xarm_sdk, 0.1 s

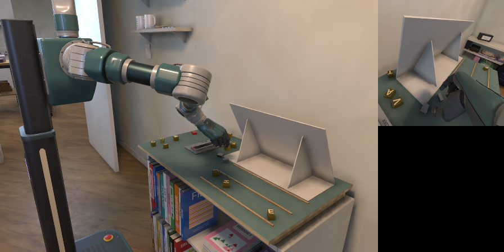R 551 -254 137, 42 12 -90, 29 -96 1, 27, tips 15 18 125, 15 76 125, 7 43 74, -10 40 66, -22 39 60. Base. Camera -153 -1019 569, 54 77 -32, 82 -58 -1
arm.set_servo_cartesian([550.8, -254.2, 136.9, 179.7, -26.0, 17.3])
arm.set_gripper_position(238)
arm.move_thumb(15.2, 17.7, 124.7)
arm.move_index(15.1, 75.8, 125.1)
arm.move_middle(6.6, 43.2, 74.3)
arm.move_ring(-9.8, 40.2, 65.8)
arm.move_little(-21.6, 39.1, 59.6)
base.move(0.0, 0.0, 0.0)

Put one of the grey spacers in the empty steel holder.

arm.set_servo_cartesian([526.4, -248.6, 135.6, 179.9, -34.8, 16.7])
arm.set_gripper_position(237)
arm.move_index(15.1, 75.9, 125.1)
arm.move_middle(6.6, 43.3, 73.6)
arm.move_ring(-9.8, 40.2, 65.9)
arm.move_little(-21.4, 39.1, 58.9)
